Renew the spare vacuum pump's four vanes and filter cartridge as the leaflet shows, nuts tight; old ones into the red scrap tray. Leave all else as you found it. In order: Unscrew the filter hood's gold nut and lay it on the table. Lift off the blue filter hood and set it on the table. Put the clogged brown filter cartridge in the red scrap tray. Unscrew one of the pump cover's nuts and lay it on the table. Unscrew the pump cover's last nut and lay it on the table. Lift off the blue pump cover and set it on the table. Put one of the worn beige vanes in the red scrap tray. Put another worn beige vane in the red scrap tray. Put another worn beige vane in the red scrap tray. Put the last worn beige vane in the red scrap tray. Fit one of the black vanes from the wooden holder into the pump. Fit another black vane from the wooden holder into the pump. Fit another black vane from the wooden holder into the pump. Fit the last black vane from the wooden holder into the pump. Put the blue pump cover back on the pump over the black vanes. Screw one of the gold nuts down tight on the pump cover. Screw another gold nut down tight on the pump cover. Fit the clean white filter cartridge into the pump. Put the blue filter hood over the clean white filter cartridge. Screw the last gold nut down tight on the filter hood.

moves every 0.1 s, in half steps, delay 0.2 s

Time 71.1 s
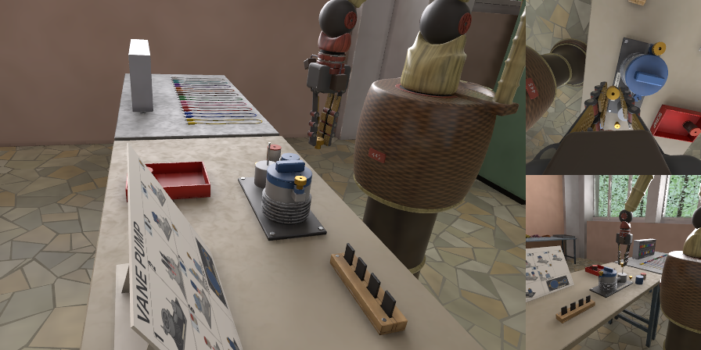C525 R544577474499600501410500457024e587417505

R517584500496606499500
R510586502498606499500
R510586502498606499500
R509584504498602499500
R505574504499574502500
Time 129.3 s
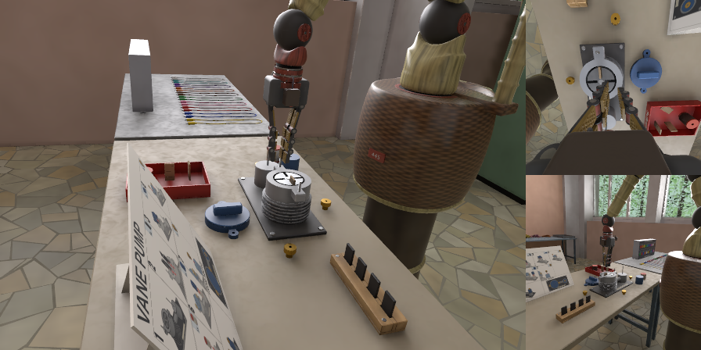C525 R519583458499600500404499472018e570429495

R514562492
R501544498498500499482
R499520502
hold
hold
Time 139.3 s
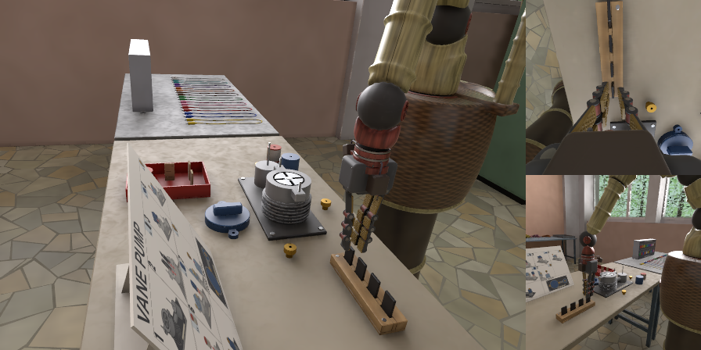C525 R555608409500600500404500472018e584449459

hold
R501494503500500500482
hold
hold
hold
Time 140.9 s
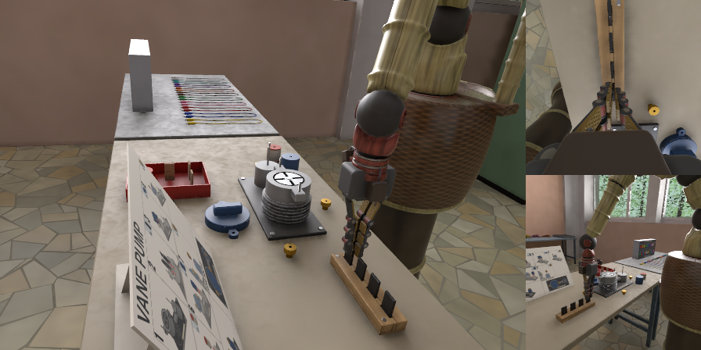C525 R555610409500600500404500472004e583451458

R497406514500500500500
R482402534
R465410562
R450424584
R444438594
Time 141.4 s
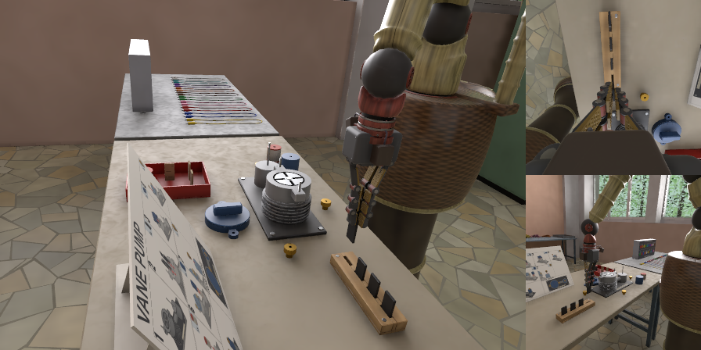C525 R553591412500600499404499472004e587437467

R441454602
R440466603
R442488606
R444508600
R454518581
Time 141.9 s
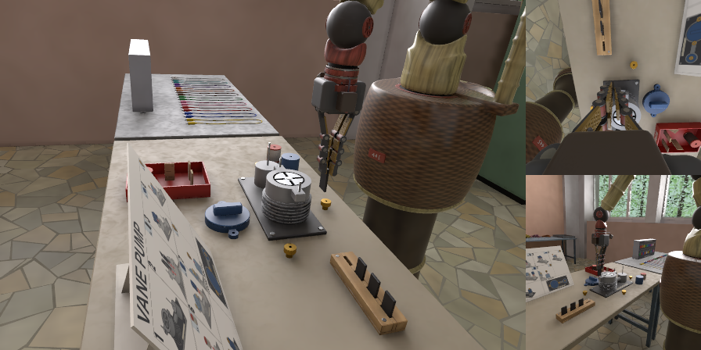C525 R539576436500600499404500472004e584425486

R467516558
R485510533
hold
hold
hold
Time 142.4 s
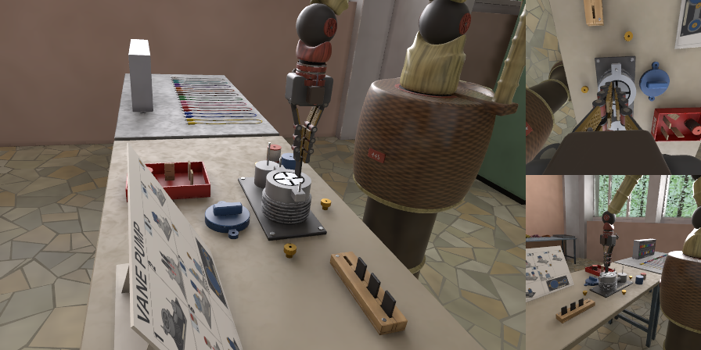C525 R528579454501600499404500472004e577425493

R489510500
R481524499
R485528501500500500500
R493520502
R501508503
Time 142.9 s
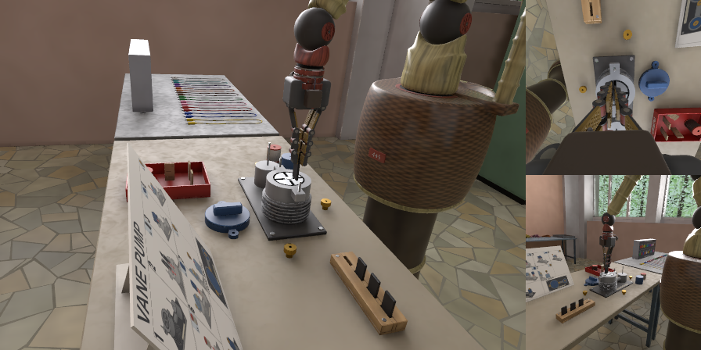C525 R527582453501600500404500472004e575427492

R503500503
hold
hold
R499508502
R499520502
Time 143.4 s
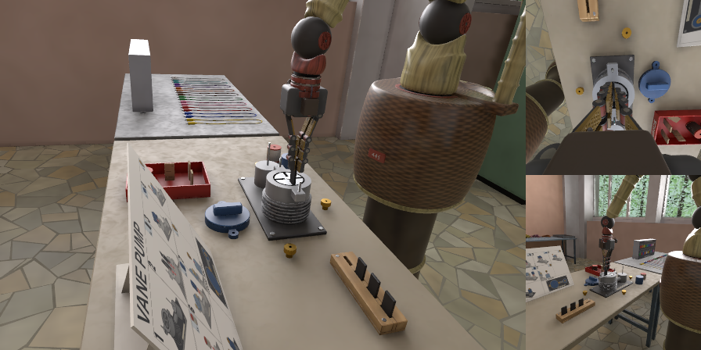C525 R526585453500600500404500472004e573429491

R501528503
R501526503
R501524503
R501522503
R501514503
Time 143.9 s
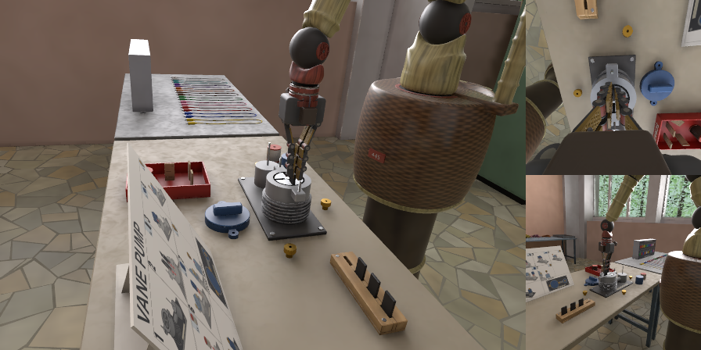C525 R526591453500600500404500472004e571433489

hold
hold
R501500503500500500512
hold
hold
hold
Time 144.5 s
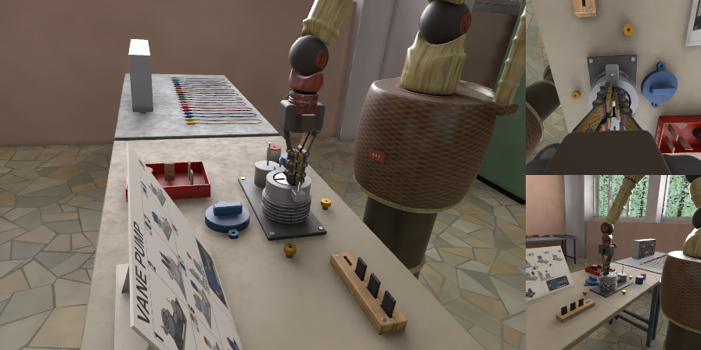C525 R526594453500600500404500472004e569435488

hold
hold
hold
hold
R500484504
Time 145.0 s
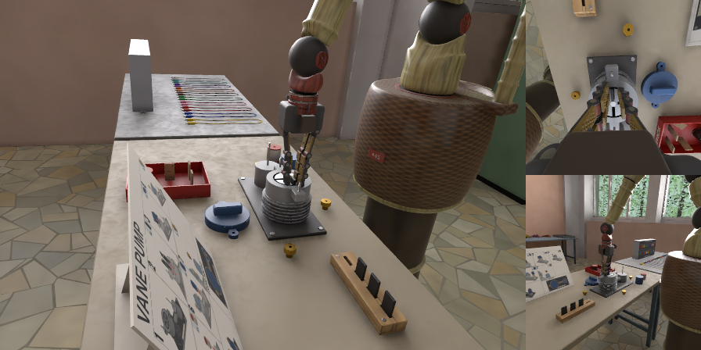C525 R526595453500600500404500472018e569435488

R500462504
R507440488
R523432464
R540450436
R554486410
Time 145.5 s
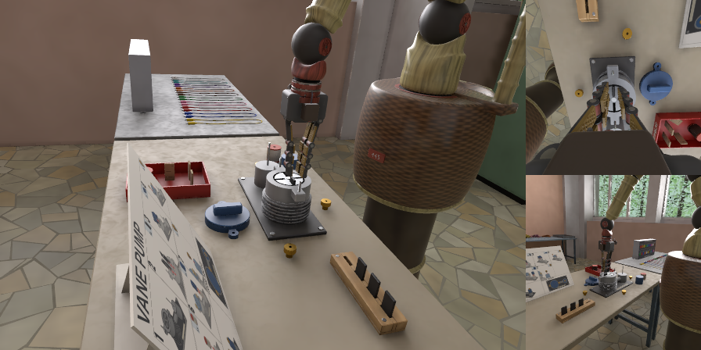C525 R527586451500600500404500472018e573431490

R561518397
R561532393
R561538397
R560540401
R559542403
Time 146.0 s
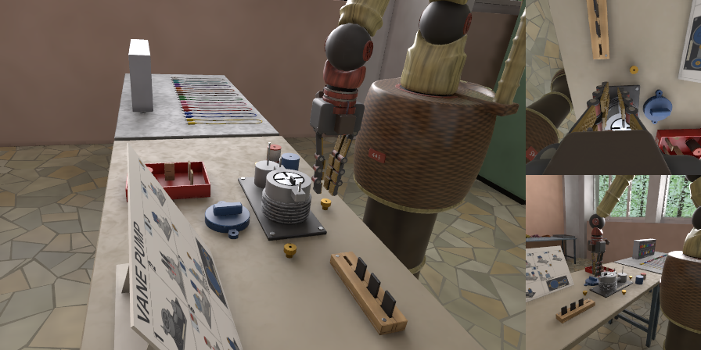C525 R542587426500600501404500472018e581432477

R559544405
R552540415
R540530436
R523516462
R510504487
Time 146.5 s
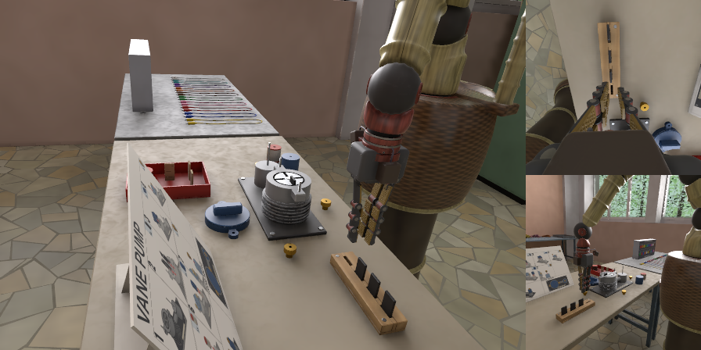C525 R556599401499600501404500472018e587445460

hold
R499496504
hold
hold
R502516501
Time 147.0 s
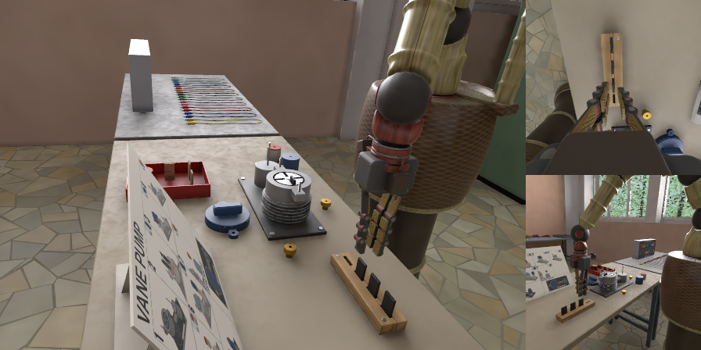C525 R558600398500600500404500472018e588448456

R502536501
R501546503
R500540500
R501522503
hold
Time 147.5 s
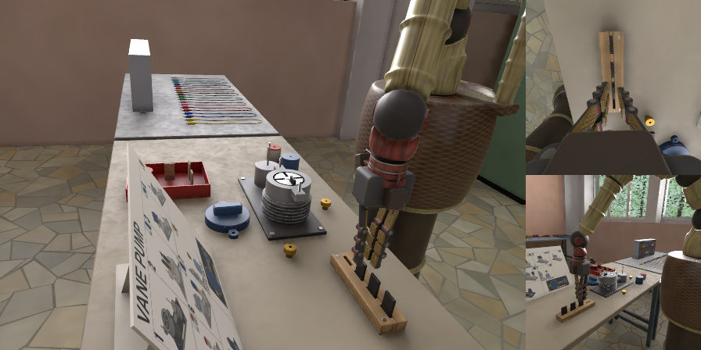C525 R558608397500600500404500472018e587453454

hold
R500496504498500499482
hold
hold
hold
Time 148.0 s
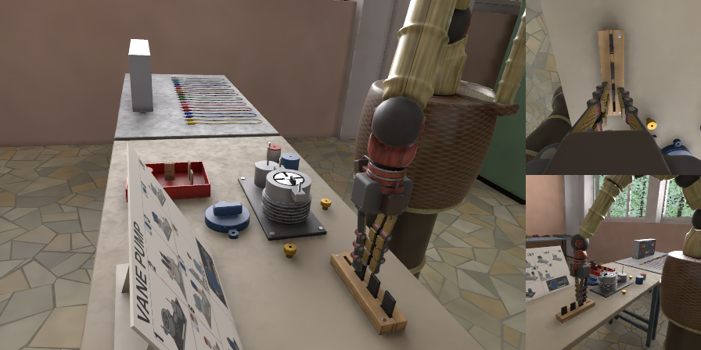C525 R558610397500600500404500472018e586455453

hold
hold
hold
hold
hold
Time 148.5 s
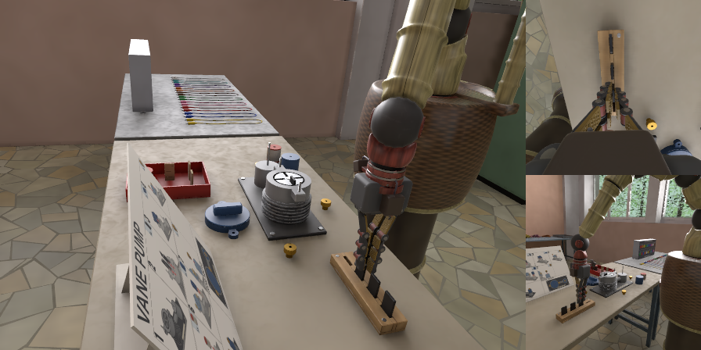C525 R558610397500600500404500472005e586455453

hold
hold
hold
R501474503
R500448504500496500500
R500416506500478500500
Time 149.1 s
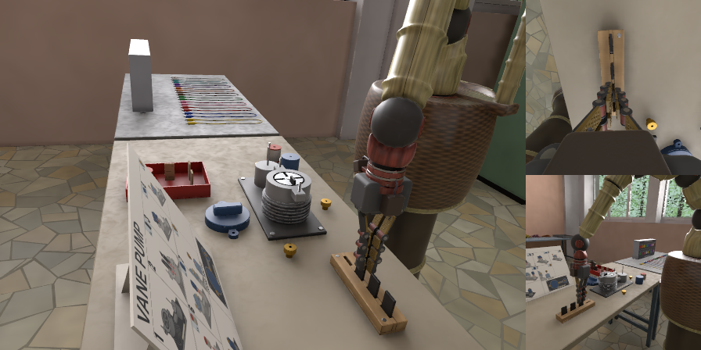C525 R558610397500600500404500472004e586455453

R496402516502456501500
R483402543502442501500
R470418576502436501500
R458438602500432500500
R452450612502430501500
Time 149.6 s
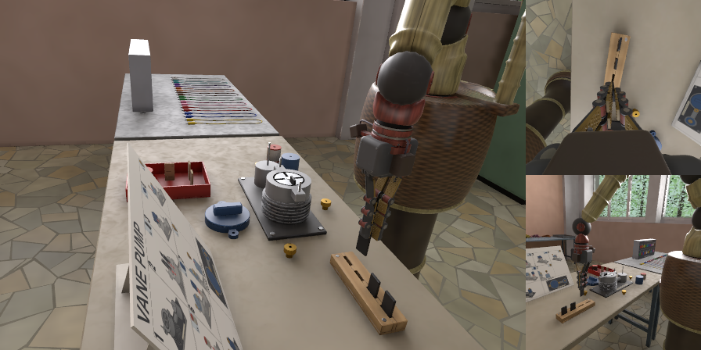C525 R557591401500600500415499447004e589440462

R451458616502432501500
R453460615504432501500
R455462616504432501500
R452466617504430501500
R452488617502432501500
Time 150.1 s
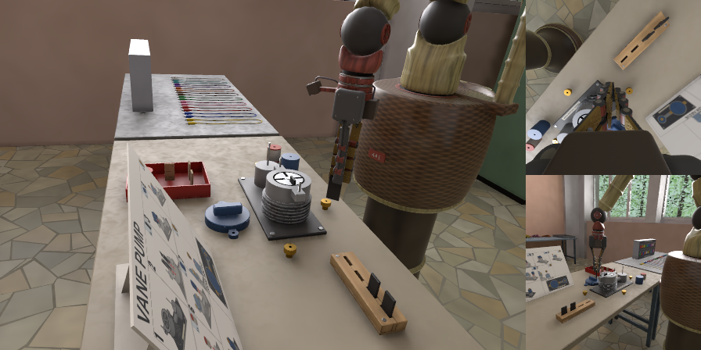C525 R545578429500600499462499407004e586426482

R453510610502436501500
R464528587504448501500
R478530558504462501500
R489520528502478501500
R498506510
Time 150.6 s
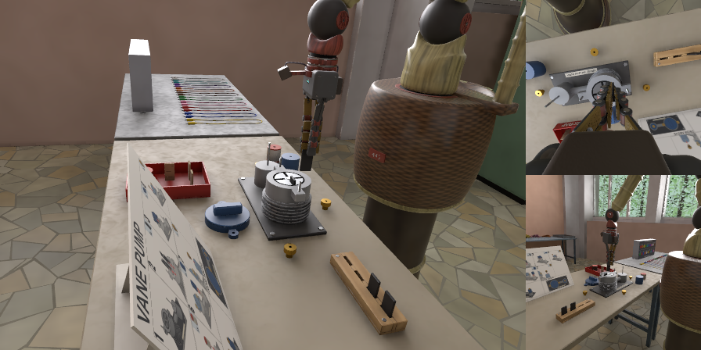C525 R533577457501600499519499402004e581422496

hold
hold
hold
hold
R499498504
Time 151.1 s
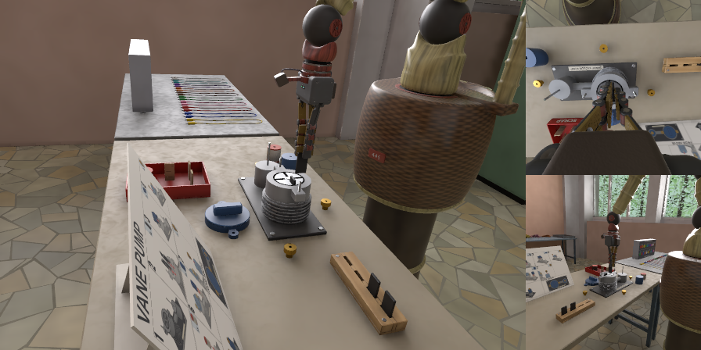C525 R532580460500600500529500404004e579423496

hold
hold
hold
R499510514
R496524522
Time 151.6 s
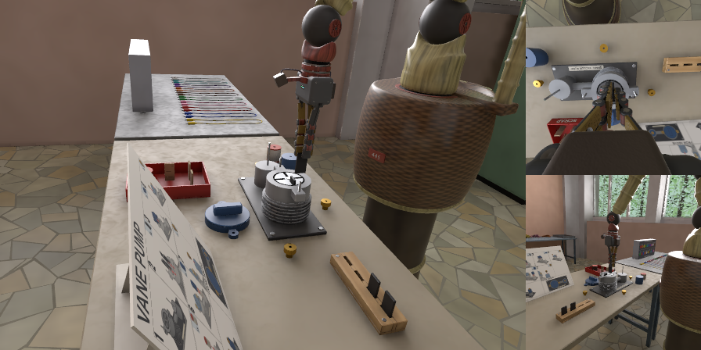C525 R532580460500600500529500404004e579423496

R497528518
R499520508499500502500
hold
hold
R501498503
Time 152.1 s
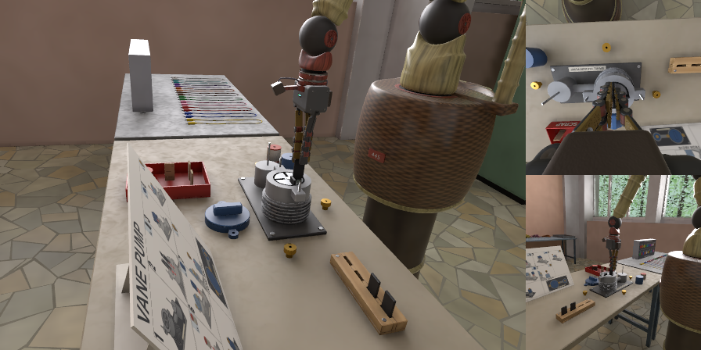C525 R531585463500600499528500404004e576426496

R501498503
R501500503
R499508502
R501518503
R501524503
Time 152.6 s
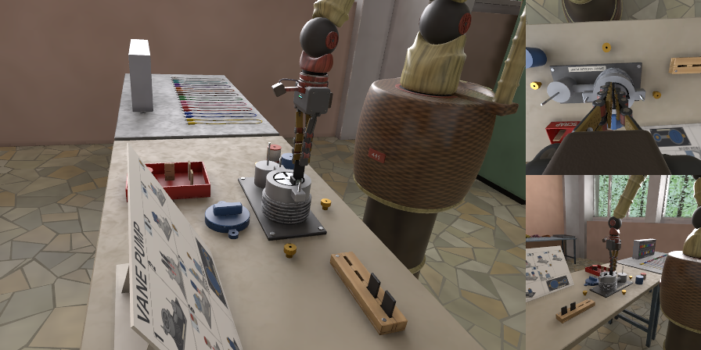C525 R531586463500600500529500404004e576427496

R499526502
R501526503
R501524503
R501512503
hold
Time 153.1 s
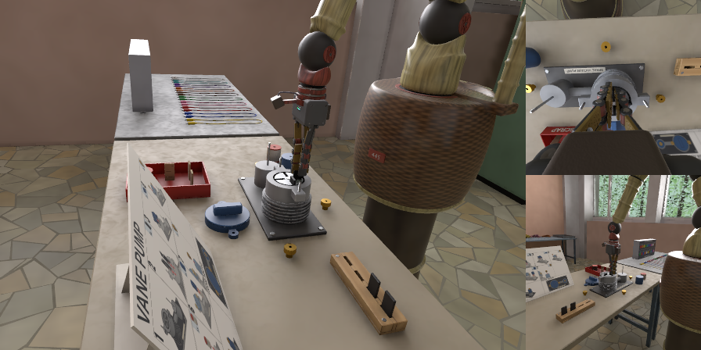C525 R531593463500600500529500404004e572431493

hold
R501500503500500500512
hold
hold
hold
hold
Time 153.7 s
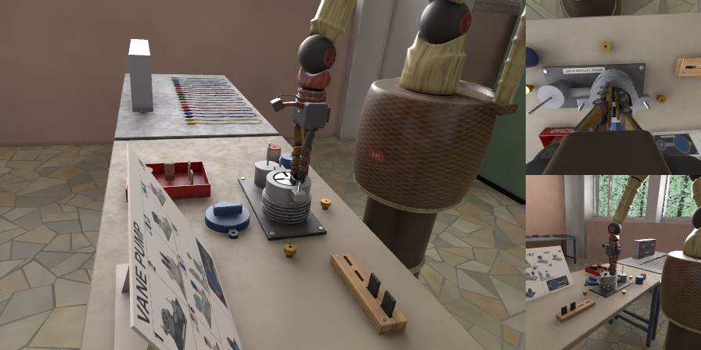C525 R531594462500600500529500404004e572432492

hold
R500498504
hold
R500486504500502500500
R501462503500506500500
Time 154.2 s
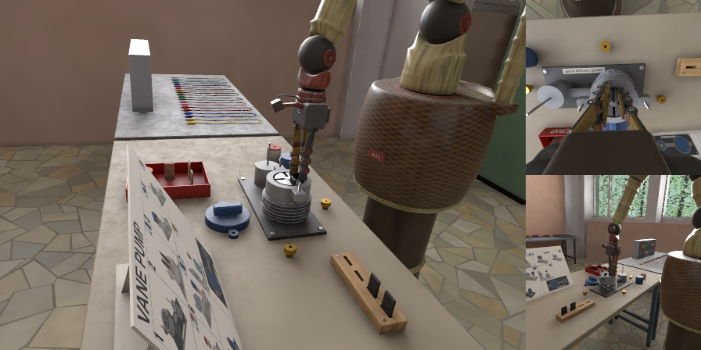C525 R531595462500600500529500404018e571432492

R509444482500522500500
R523442447500542500500
R535458415500558500500
R542482392500562500500
R548504383499564497500
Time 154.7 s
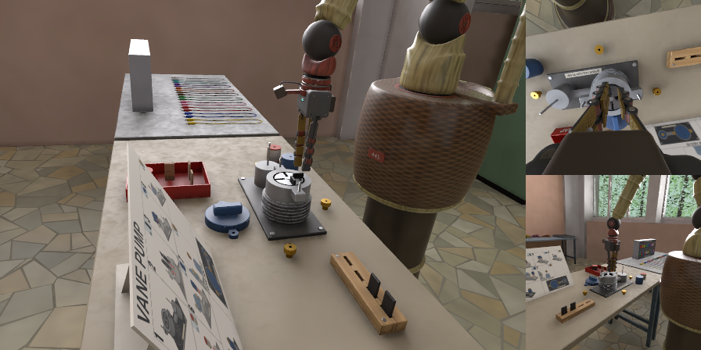C525 R533586458500600500512500401018e577427493

R548518383499566497500
R546524387498566499500
R545530389496564500500
R547534390496564499500
R548534388496564499500
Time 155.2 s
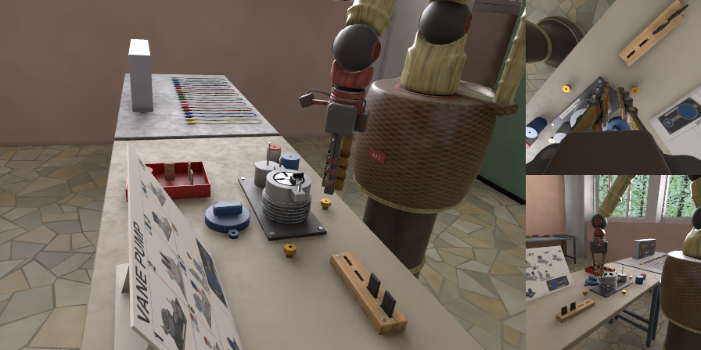C525 R545587427500600501455501411018e583432476

R546534387496564499500
R545534391498564499500
R539530406498556499500
R530522428496544500500
R519512458496528500500
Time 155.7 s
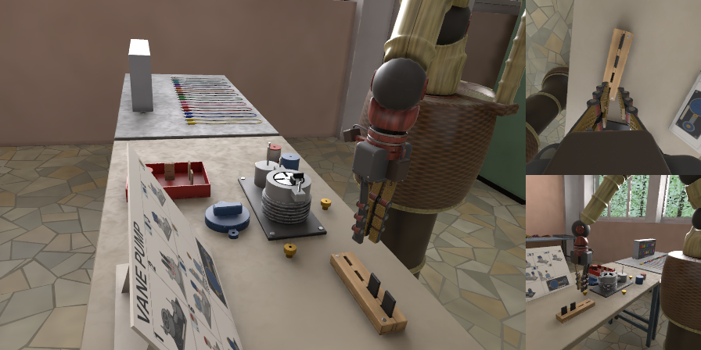C525 R557596397500600501413501451018e588446457

R508502486
R500498500498502499500
hold
hold
R502518501
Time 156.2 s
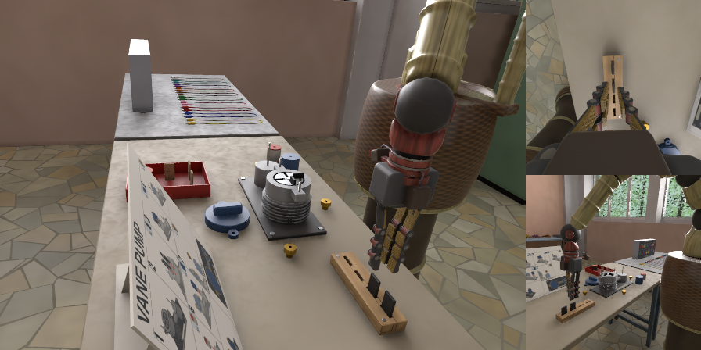C525 R562600386500600500404500471018e591452451

R502536501
R501546503
R497538501
R500524504
hold
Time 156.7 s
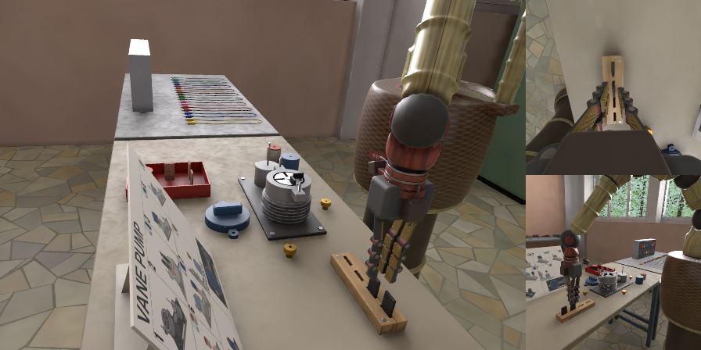C525 R562607386500600500404500471018e589457449

hold
R501494503498500499482
hold
hold
hold
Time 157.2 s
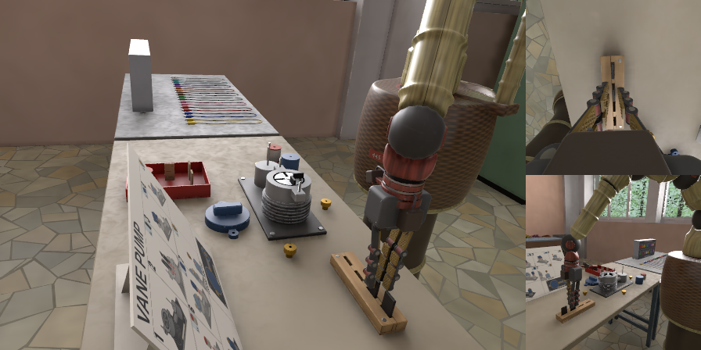C525 R562610386500600500404500471018e589459448

hold
hold
hold
hold
hold
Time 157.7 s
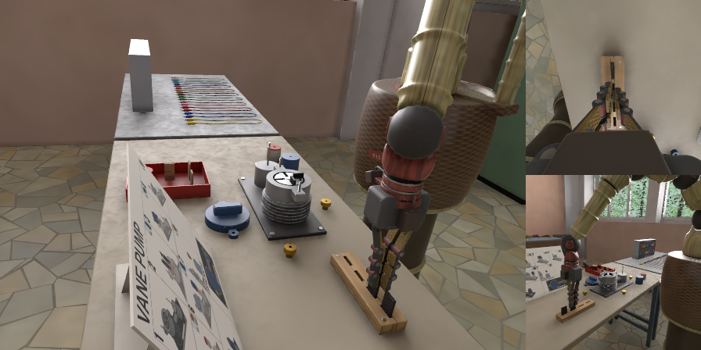C525 R562610386500600500404500471005e589459448

hold
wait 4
R501494503
hold
hold
hold
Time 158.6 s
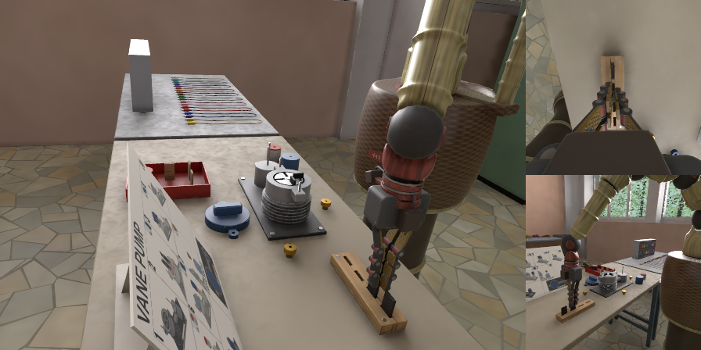C525 R562610386500600500404500471004e589459448

R501474503
R500448504500504500500
R498416506500520500500
R494400515502536501500
R477404543502550501500
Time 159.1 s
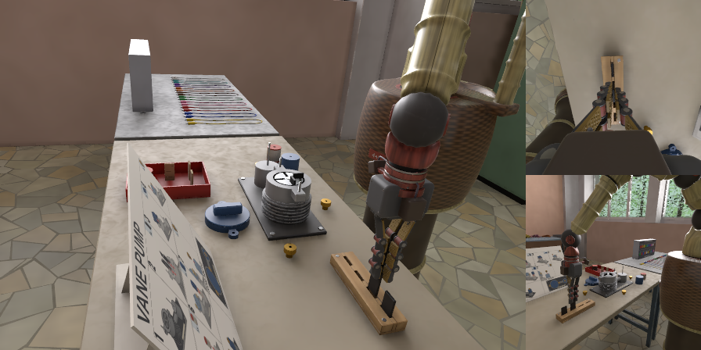C525 R562604386500600499403500474004e590455450

R457422573501556498500
R441444595501558498500
R433456605501560498500
R434462609502560501500
R435462608502558501500
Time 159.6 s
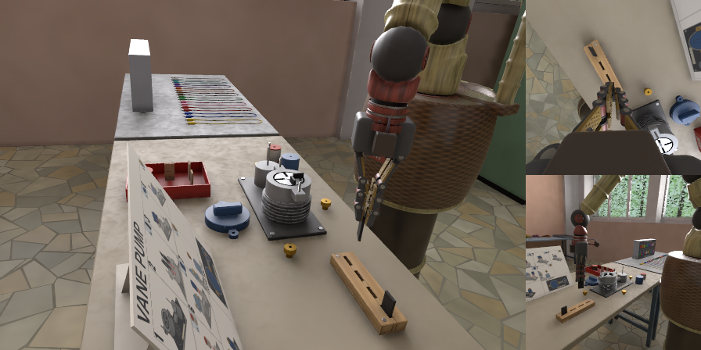C525 R552583402500600499402500521004e589438464

R436464608502558501500
R435466608502560501500
R432472609502560501500
R432482609503558499500
R434498609503558499500
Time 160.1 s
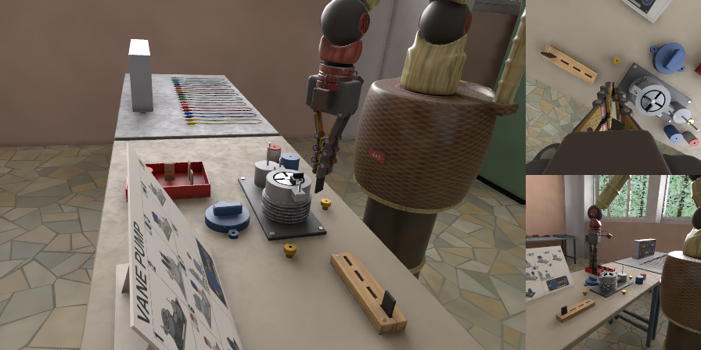C525 R535574429500600499427500569004e583427481

R436514604502556501500
R451526582501546503500
R468532554502534501500
R487522529502518501500
hold
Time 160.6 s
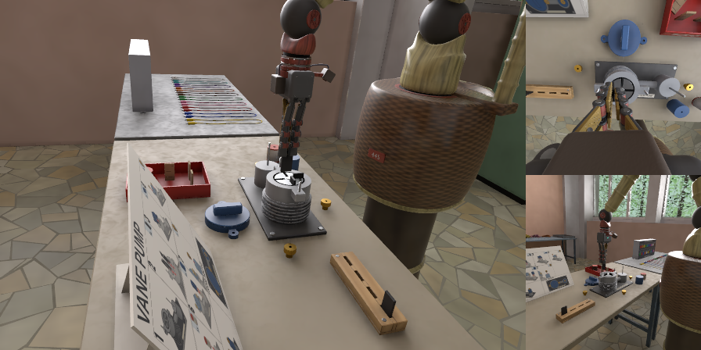C525 R519577454500600499467501594004e574426494

hold
hold
R498512512
R493524519
R495528518
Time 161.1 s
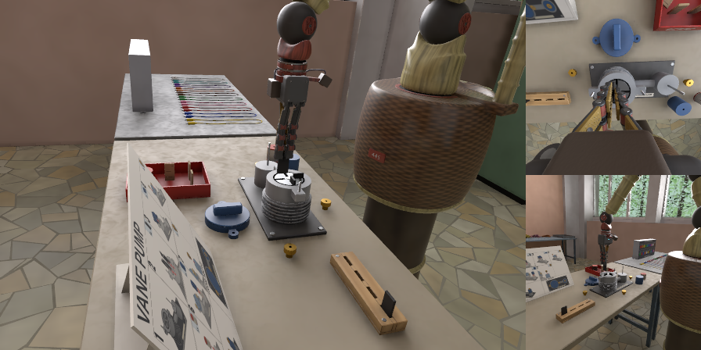C525 R518579456500600500471500596004e572427494

R497520507
R503510503
R504500501
hold
hold
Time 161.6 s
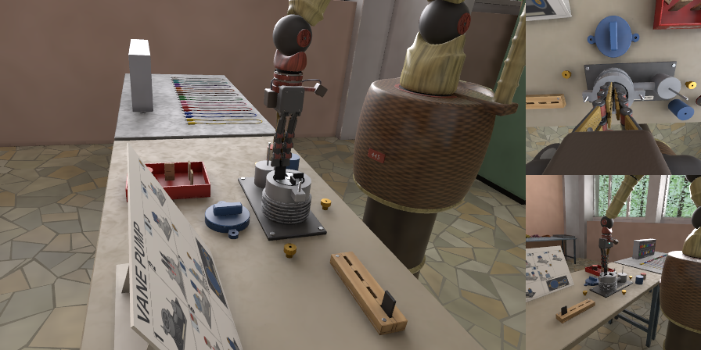C525 R517585458500600500471500596004e569431494

R499508502
R499520502
R501528503
R501528503
R501526503
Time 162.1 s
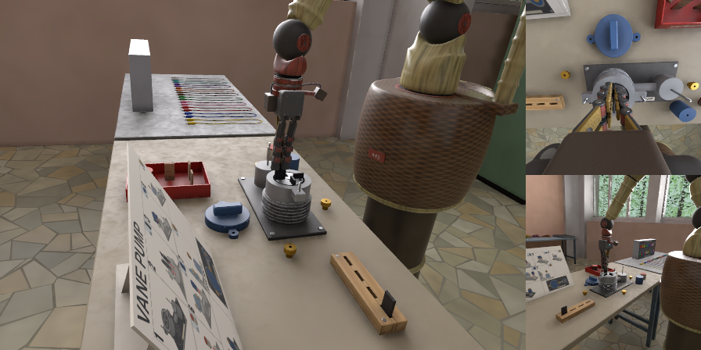C525 R517588458500600500471500596004e568432493

R501522503
R501512503
R501502503
hold
hold
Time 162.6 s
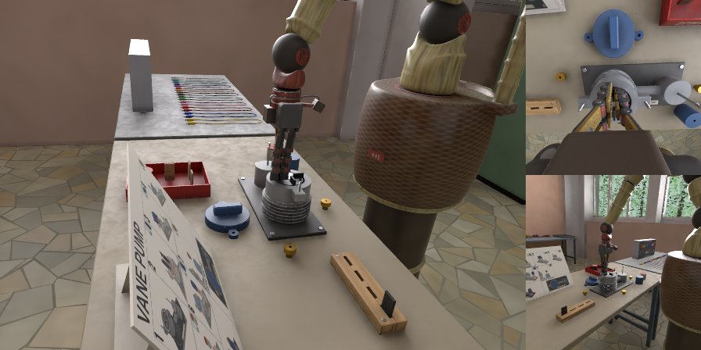C525 R517594458500600500471500596004e565437491

R501498503500500500512
hold
hold
hold
hold
hold
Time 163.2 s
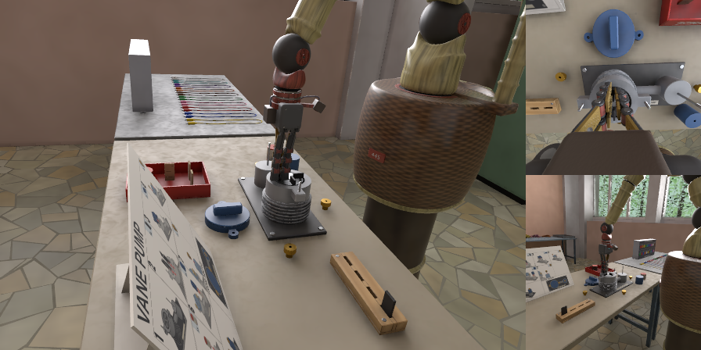C525 R517595458500600500471500596009e565437491

hold
hold
R501482503500498500500
R501460503500494500500
R511444483500482500500
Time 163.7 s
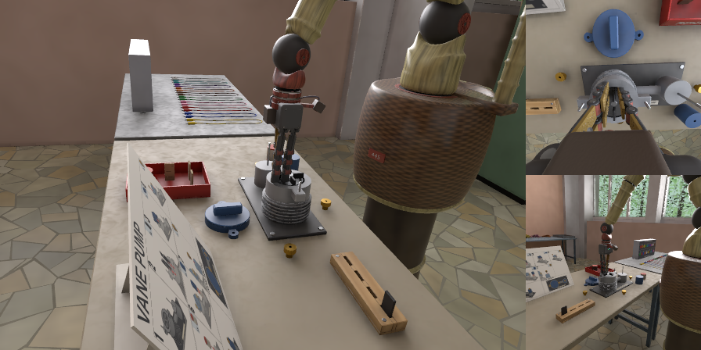C525 R517594458500600500471500596018e565437491

R532446450500464500500
R549460418500450500500
R561482399500444500500
R564498392500444500500
R564508392500444500500
